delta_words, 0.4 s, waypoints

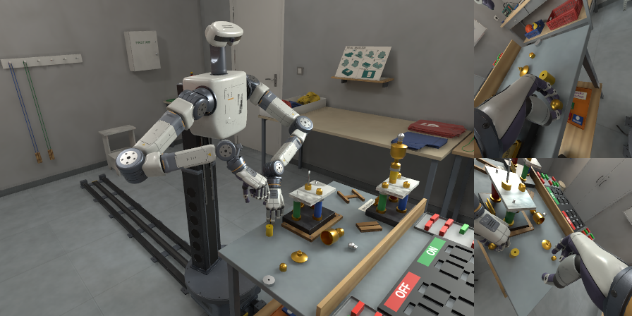R 52 573 966, 0 100 0, 96 0 -29, 32, tips 15 14 125, 15 79 126, 7 44 74, -10 40 66, -21 39 59. L 120 758 1110, 0 100 0, 6 0 100, 18, tips 15 -28 124, 24 -62 126, 6 -61 125, -10 -40 65, -21 -39 59. Base. Camera 775, -1 38 92, 100 3 0

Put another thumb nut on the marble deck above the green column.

Rt500500500i500501500m500500499r500500499l500500500 L up 24 tipaway 0 close 16t501488497i499507498m500503499r500500496l501499496 B500500500
